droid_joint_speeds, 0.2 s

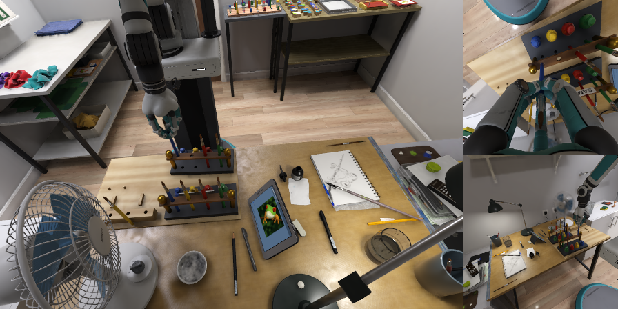R joints -8 9 132 -7 35 1, 453 37 209, 8 -6 -100, 98 20 7, 4, tips 0 -8 146, 9 -3 147, 6 9 146, -6 9 147, -9 -2 147. Torso joints 699. Base. Camera 964 244 668, -65 -2 -76, 6 100 -7

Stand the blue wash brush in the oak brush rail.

[0.00, 0.24, 0.04, -0.05, -0.28, 0.06, 0.91, 0.000, 0.000, 0.000, 0.000, 0.000, 0.000, 0.000, 0.000, 0.000, 0.000, 0.000, 0.000, 0.000, 0.000, 0.000, 0.000, 0.000, 0.000, 0.00]
